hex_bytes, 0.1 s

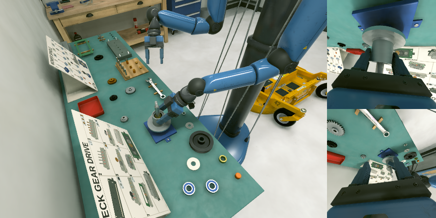R -79 459 749, -5 82 -57, 100 0 -8, 64. L -59 575 467, -73 67 -8, 11 0 -99, 58. Base. Camera 673, -5 75 66, 100 7 0

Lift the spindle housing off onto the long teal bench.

80080080080080080051B75B80276A8008008007DC800800800
